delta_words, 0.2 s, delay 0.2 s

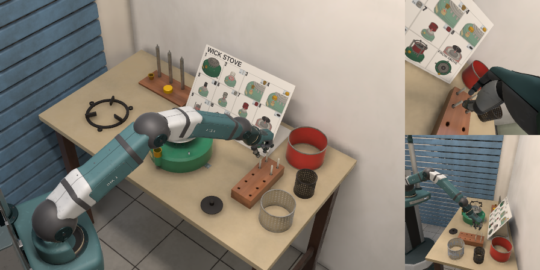R 209 1299 1236, 5 100 4, 80 -6 59, 7, tips 15 31 124, 15 63 126, 7 43 74. Base. Camera 1427, 0 70 71, 100 0 0

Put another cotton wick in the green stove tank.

R down 15 away 1 tipaway 0 open 1t500500500i500500500m500500499
